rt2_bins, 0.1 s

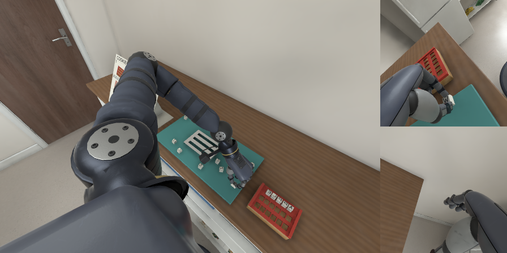R 485 -198 471, 0 0 -100, 100 0 0, 96, tips 15 -12 123, 21 106 124, 4 106 125, -13 107 122, -28 104 102. L 364 193 70, 1 -4 -100, -22 98 -4, 2, tips 15 -35 124, 16 -59 125, 7 -44 64, -10 -41 57, -21 -41 51. Base. Head 59 47. Camera 91 68 651, 35 58 -73, 85 -52 0

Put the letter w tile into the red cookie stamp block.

0 128 128 128 128 128 128 0 128 128 128 128 128 128 128 128 128 128 128 128 128 128 128 137 122 131 128 128 147 255 128 128 128 128 128 128 128 127 128 127 127 128 128 128 128 128 128 128 128 128
